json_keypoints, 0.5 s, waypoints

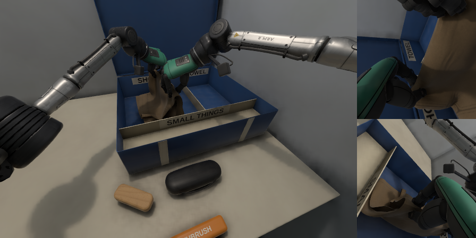R 646 27 139, 24 21 -95, -20 97 17, 2, tips 15 32 124, 22 49 125, 6 49 127, -13 49 123, -28 49 110. L 817 96 137, 54 19 -82, -36 93 -2, 1, tips 21 -36 124, 21 -53 126, 9 -51 127, -12 -48 122, -28 -49 109. Base. Head 0 22. Camera 237 0 376, 75 0 -66, 0 -100 0
{"right": {"points": [617.2, 1.0, 252.8, 648.2, 16.0, 137.3, 643.8, 37.2, 141.0], "thumb": [14.5, 32.2, 124.1], "index": [21.5, 49.1, 125.3], "middle": [5.8, 49.4, 127.0], "ring": [-12.7, 48.9, 122.8], "little": [-28.0, 49.2, 109.5]}, "left": {"points": [752.0, 73.5, 235.4, 813.2, 105.9, 136.9, 820.7, 86.4, 137.3], "thumb": [20.9, -36.2, 123.9], "index": [21.1, -53.4, 126.2], "middle": [8.5, -50.9, 126.8], "ring": [-12.2, -47.5, 122.0], "little": [-28.0, -48.6, 109.1]}, "base": [0.0, 0.0, 0.000], "head": [0.001, 0.386]}

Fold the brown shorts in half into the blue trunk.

{"right": {"points": [625.9, -21.7, 215.1, 655.3, -7.4, 99.2, 651.3, 11.9, 102.3], "thumb": [19.8, 67.4, 107.4], "index": [18.5, 28.7, 114.4], "middle": [4.8, 37.6, 119.8], "ring": [-13.0, 46.5, 121.3], "little": [-27.9, 49.1, 109.5]}, "left": {"points": [759.6, 53.3, 193.9, 822.8, 85.8, 96.7, 830.0, 67.2, 97.2], "thumb": [19.8, -69.0, 107.3], "index": [19.0, -32.6, 116.7], "middle": [4.7, -37.7, 119.2], "ring": [-12.5, -47.7, 121.6], "little": [-27.9, -48.5, 109.1]}}
